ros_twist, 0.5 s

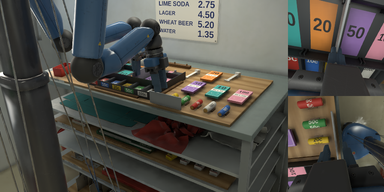R 287 -257 90, 1 -17 -99, -100 -6 0, 34. L 450 -6 60, 0 0 -100, 0 -100 0, 3. Base. Camera -600 -883 514, 72 58 -39, 61 -79 -5

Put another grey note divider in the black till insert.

right_twist: {linear: {x: 0.000, y: 0.000, z: 0.000}, angular: {x: 0.00, y: 0.00, z: 0.00}}
right_gripper: {position: 0.034}
left_twist: {linear: {x: 0.000, y: 0.001, z: 0.009}, angular: {x: 0.00, y: 0.00, z: 0.00}}
left_gripper: {position: 0.020}
cmd_vel: {linear: {x: 0.000, y: 0.000}, angular: {z: 0.000}}
